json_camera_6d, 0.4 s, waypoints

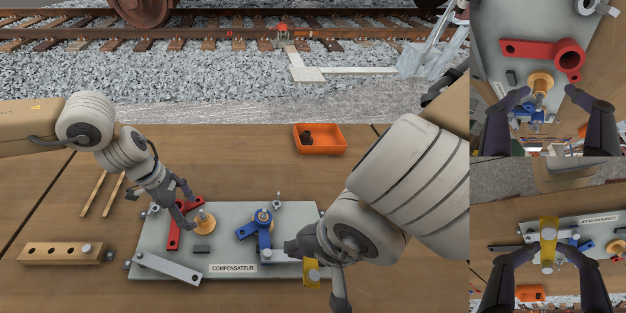R 140 183 409, 4 54 84, -99 -12 12, 20, tips 0 -18 145, 0 18 146. L -107 133 552, 38 61 69, -16 -69 70, 56, tips 0 36 146, 0 -37 147. Base. Head 0 45. Camera 540, 0 -71 -71
{"right": {"position": [0.140, 0.183, 0.409], "rotation": [-0.164, 0.831, -0.531, -0.986, -0.118, 0.121], "gripper": 0.020, "thumb": [0.000, -0.018, 0.145], "index": [0.000, 0.018, 0.146]}, "left": {"position": [-0.107, 0.133, 0.552], "rotation": [-0.912, 0.377, 0.163, -0.162, -0.694, 0.702], "gripper": 0.056, "thumb": [0.000, 0.036, 0.146], "index": [0.000, -0.037, 0.147]}, "base": [0.000, 0.000, 0.000], "head": [0.002, 0.784]}

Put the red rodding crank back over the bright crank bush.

{"right": {"position": [0.140, 0.182, 0.408], "rotation": [-0.164, 0.831, -0.532, -0.986, -0.118, 0.120], "gripper": 0.005, "thumb": [0.000, 0.003, 0.135], "index": [0.000, -0.014, 0.130]}, "left": {"position": [-0.156, 0.110, 0.566], "rotation": [-0.873, 0.429, -0.233, -0.473, -0.624, 0.622], "gripper": 0.060, "thumb": [0.000, 0.038, 0.146], "index": [0.000, -0.038, 0.147]}, "base": [0.000, 0.000, 0.000], "head": [0.001, 0.784]}
